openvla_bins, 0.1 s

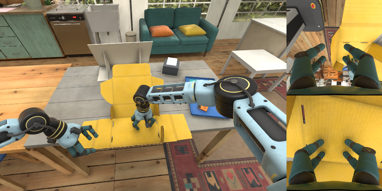R 0 153 679, 0 70 72, -97 19 -18, 50, tips 19 -33 131, 19 33 131, -19 31 131, -19 -33 131. L -218 200 520, 48 57 67, -9 -72 69, 45, tips 19 31 131, 19 -30 131, -19 -31 131, -19 31 131. Base. Head -6 46. Camera 1391, 0 -70 -72

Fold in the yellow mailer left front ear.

128 128 128 128 128 128 116 128 128 128 128 128 128 128 128 128 128 128 128 127 134 138 128 127 128 105 128 128 128 128 128 128 128 128 128 128 128 128 128 128 128 128 128
